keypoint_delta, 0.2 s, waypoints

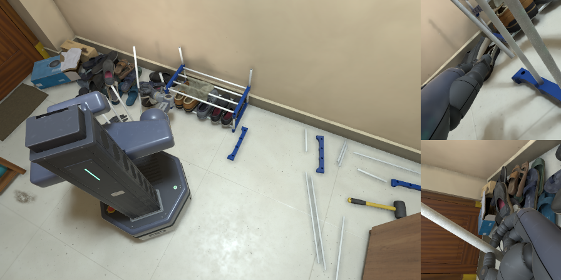R -558 1250 1084, -97 -24 -9, -18 36 91, 0, tips 18 36 105, 19 57 106, 7 45 63, -10 43 56, -22 42 51. L -729 1475 904, 21 94 26, -59 33 -73, 29, tips 56 -104 75, 27 -142 99, 4 -153 102, -17 -145 97, -40 -123 85. Base. Camera 1586, -5 88 48, 100 5 0

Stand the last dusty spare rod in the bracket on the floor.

R500506501500501504502498496t501515493i504482484m500500500r500500500l500500500 L500500500497502497503499503t500499499i500498497 B500500500
